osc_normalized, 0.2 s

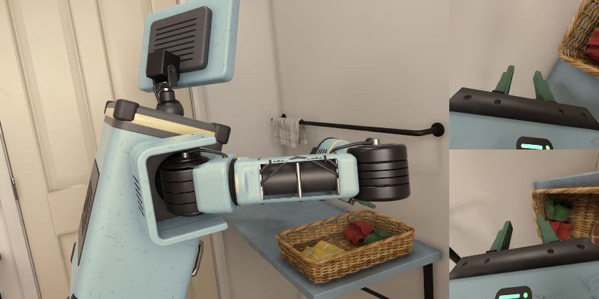R 599 -135 1003, 81 -2 -58, -58 2 -81, 49. L 679 106 961, 96 -14 -25, -27 -14 -95, 40. Base. Camera -109 -891 1352, 35 92 -17, 92 -37 -13

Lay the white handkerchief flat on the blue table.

[0.000, 0.000, 0.000, 0.000, 0.000, 0.000, 0.10, 0.061, 0.076, 0.093, 0.063, -0.198, 0.044, 0.28, 0.000, 0.000, 0.000]
